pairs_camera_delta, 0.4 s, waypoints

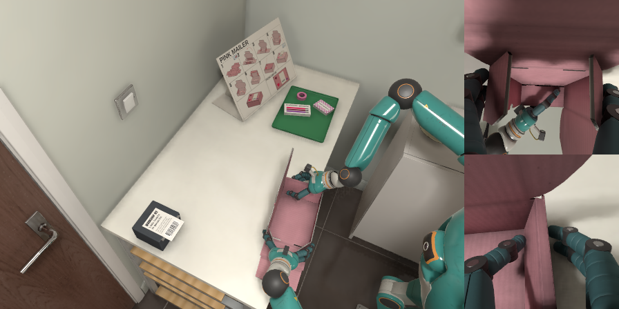R 223 121 1245, -66 22 72, 39 -71 58, 29, tips 0 -28 145, 12 15 146, -12 23 147. L 188 288 1113, 31 -24 92, -93 -29 23, 126, tips 0 83 142, 12 -72 146, -12 -75 146. Base. Camera 1880, 0 -62 -78

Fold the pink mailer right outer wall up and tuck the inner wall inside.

R: position x=+0 y=-4 z=+0 rotation rx=-4.9 ry=-1.3 rz=+1.4 grip=-2 thumb thumb_x=+0 thumb_y=-1 thumb_z=+0 index index_x=+0 index_y=-7 index_z=+0 middle middle_x=+0 middle_y=+1 middle_z=+0 | L: position x=+1 y=+1 z=+1 rotation rx=-0.1 ry=+0.5 rz=+0.8 grip=-1 thumb thumb_x=+0 thumb_y=-13 thumb_z=+5 index index_x=+0 index_y=+7 index_z=+2 middle middle_x=+0 middle_y=+3 middle_z=+1 | base forward=+0 left=+0 turn_left=+0.0
